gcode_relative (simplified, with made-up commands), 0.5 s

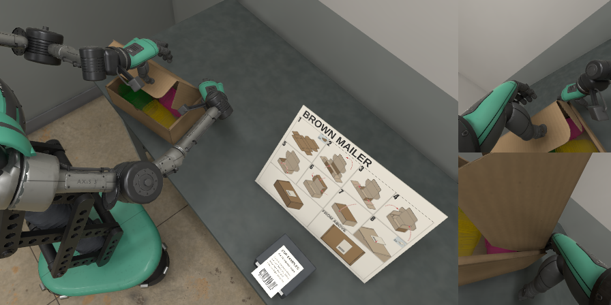R 578 -60 875, 8 20 -98, 39 89 21, 96, tips 15 -12 123, 21 100 126, 4 106 125, -13 107 121, -28 105 102. L 452 -29 1094, 32 11 -94, -91 -25 -34, 60, tips 15 -9 124, 21 -84 125, 4 -84 125, -12 -84 121, -27 -86 109. Base. Camera 198 -655 1794, 31 38 -87, 79 -61 2

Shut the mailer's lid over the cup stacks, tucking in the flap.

T1 M100 (index) -0.1 1.9 -0.5
T2 G91 G1 X3.7 Y0.6 Z26.0 A-0.9 B3.5 C-0.1 S58.7
T2 M100 (thumb) -0.1 -0.9 0.0
